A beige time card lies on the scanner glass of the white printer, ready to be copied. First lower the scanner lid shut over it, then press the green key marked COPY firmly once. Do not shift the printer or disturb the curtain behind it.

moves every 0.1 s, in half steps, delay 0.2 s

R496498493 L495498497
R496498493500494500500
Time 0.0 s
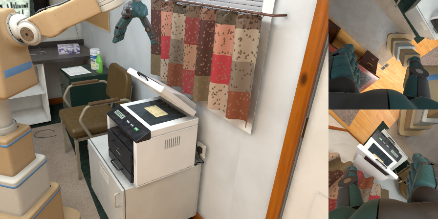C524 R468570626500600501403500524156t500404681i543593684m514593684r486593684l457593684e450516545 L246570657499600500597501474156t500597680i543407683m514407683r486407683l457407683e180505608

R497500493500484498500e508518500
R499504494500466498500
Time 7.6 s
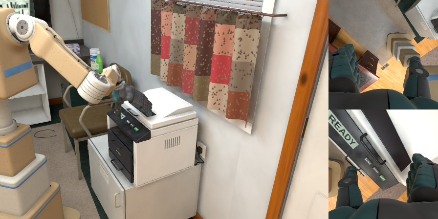C524 R466669618537590523593464491156t500404681i543593684m514593684r486593684l457593684e438596522 L246570657499600500597501474156t500597680i543407683m514407683r486407683l457407683e180504607

R565496435491518496500
R557510448492514498500
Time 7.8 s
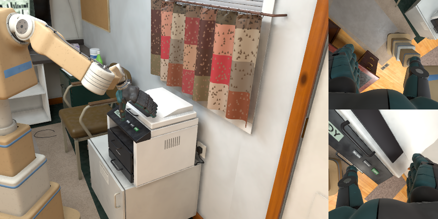C524 R474667610540590517591462485156t500404681i543593684m514593684r486593684l457593684e443586520 L246570657499600500597501474156t500597680i543407683m514407683r486407683l457407683e180504608

R546522463496508499500
R528524484
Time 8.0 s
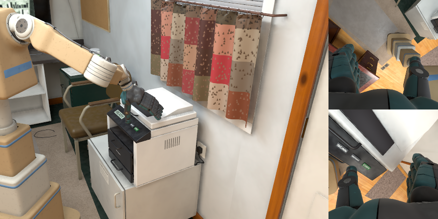C524 R481667603542590511590460479156t500404681i543593684m514593684r486593684l457593684e445579519 L246570657499600500597501474156t500597680i543407683m514407683r486407683l457407683e180504607

R511520498499500498500
R503514505
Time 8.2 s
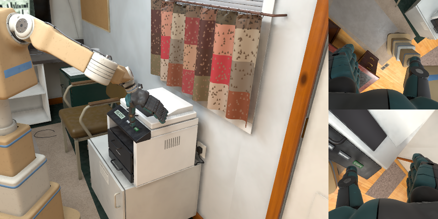C524 R487670599542590508589460477156t500404681i543593684m514593684r486593684l457593684e445579519 L246570657499600500597501474156t500597680i543407683m514407683r486407683l457407683e180504607

R503512503
R502506500
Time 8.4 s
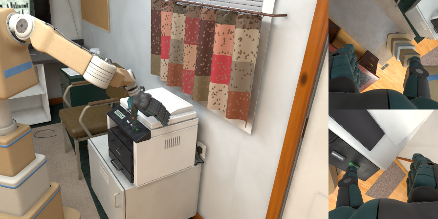C524 R488673599543590508589460477156t500404681i543593684m514593684r486593684l457593684e444583519 L246570657499600500597501474156t500597680i543407683m514407683r486407683l457407683e180504607

R498498500
R493482496
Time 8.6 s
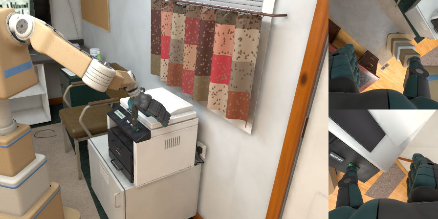C524 R489674599543590507589460477156t500404680i543593684m514593684r486593684l457593684e443585519 L246570657499600500597501474156t500597680i543407683m514407683r486407683l457407683e180504607

R485464494
R476444498
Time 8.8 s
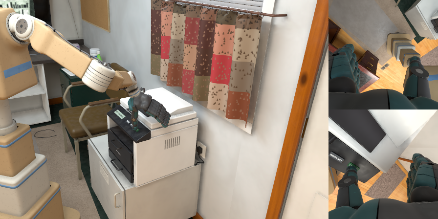C524 R489674599542590507589460477156t500404680i543593684m514593684r486593684l457593684e443585519 L246570657499600500597501474156t500597680i543407683m514407683r486407683l457407683e180504607

R469428503
R464422514
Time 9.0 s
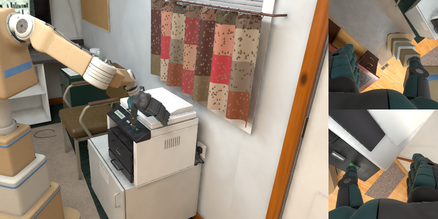C524 R488671599543590507589460477156t500404680i543593684m514593684r486593684l457593684e444581519 L246570657499600500597501474156t500597680i543407683m514407683r486407683l457407683e180504607

R462424522
R465430529
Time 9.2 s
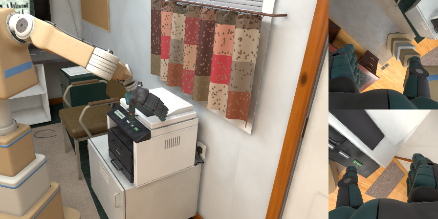C524 R485664599543590508588459477156t500404680i543593684m514593684r486593684l457593684e448570520 L246570657499600500597501474156t500597680i543407683m514407683r486407683l457407683e180504607

R467436533
R472446530
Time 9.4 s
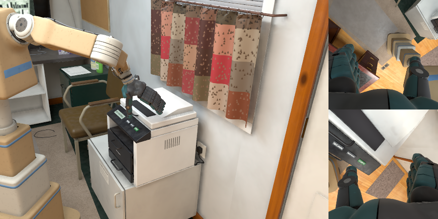C524 R480656602543590508588459477156t500404680i543593684m514593684r486593684l457593684e451559523 L246570657499600500597501474156t500597680i543407683m514407683r486407683l457407683e180504607

R478458524
R487476511
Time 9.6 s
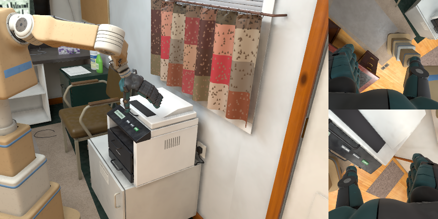C524 R477649606543590507588459477156t500404680i543593684m514593684r486593684l457593684e453552528 L246570657499600500597501474156t500597680i543407683m514407683r486407683l457407683e180504607

hold
hold
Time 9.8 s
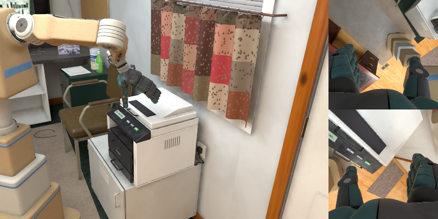C524 R475645609543590507588459477156t500404680i543593684m514593684r486593684l457593684e454548530 L246570657499600500597501474156t500597680i543407683m514407683r486407683l457407683e180504607

hold
hold
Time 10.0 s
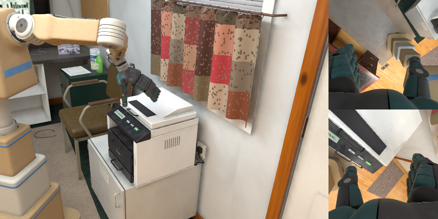C524 R474644609543590507589460477156t500404680i543593684m514593684r486593684l457593684e454548531 L246570657499600500597501474156t500597680i543407683m514407683r486407683l457407683e180504607

hold
R496494499
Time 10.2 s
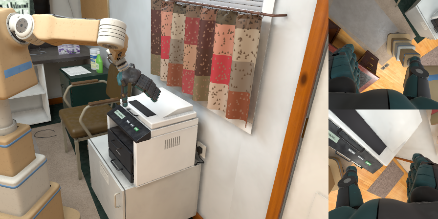C524 R474644609543590507589460477156t500404680i543593684m514593684r486593684l457593684e454548531 L246570657499600500597501474156t500597680i543407683m514407683r486407683l457407683e180504607

hold
R498496500
hold
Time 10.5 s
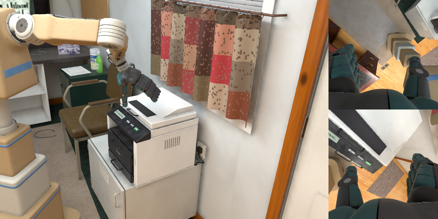C524 R474644610543590507589460477156t500404680i543593684m514593684r486593684l457593684e454548531 L246570657499600500597501474156t500597680i543407683m514407683r486407683l457407683e180504607

hold
hold
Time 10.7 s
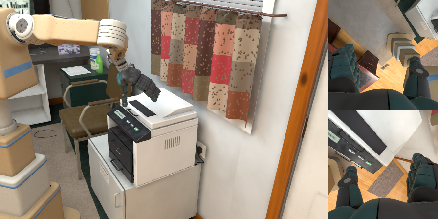C524 R474644610543590507589460477156t500404680i543593684m514593684r486593684l457593684e454549531 L246570657499600500597501474156t500597680i543407683m514407683r486407683l457407683e180504607

hold
hold
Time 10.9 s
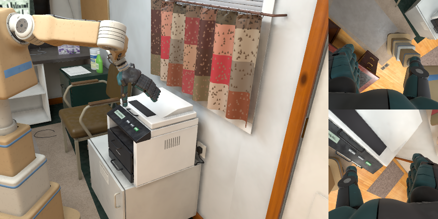C524 R474644610543590507589460477156t500404680i543593684m514593684r486593684l457593684e454550531 L246570657499600500597501474156t500597680i543407683m514407683r486407683l457407683e180504607

hold
hold
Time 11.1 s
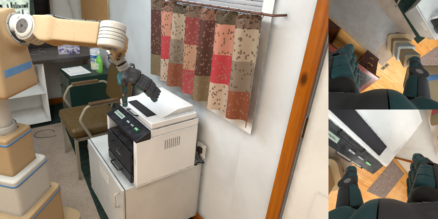C524 R474644610543590507589460477156t500404680i543593684m514593684r486593684l457593684e454550530 L246570657499600500597501474156t500597680i543407683m514407683r486407683l457407683e180504607

hold
hold
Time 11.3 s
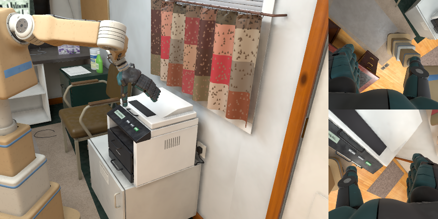C524 R474644610543590507589460477156t500404680i543593684m514593684r486593684l457593684e454550530 L246570657499600500597501474156t500597680i543407683m514407683r486407683l457407683e180504607

hold
hold
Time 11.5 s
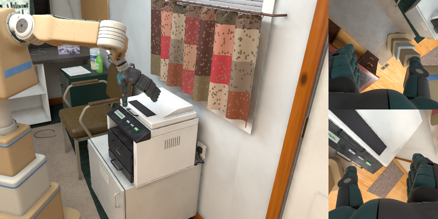C524 R474644610543590507589460477156t500404680i543593684m514593684r486593684l457593684e454550530 L246570657499600500597501474156t500597680i543407683m514407683r486407683l457407683e180504607

done
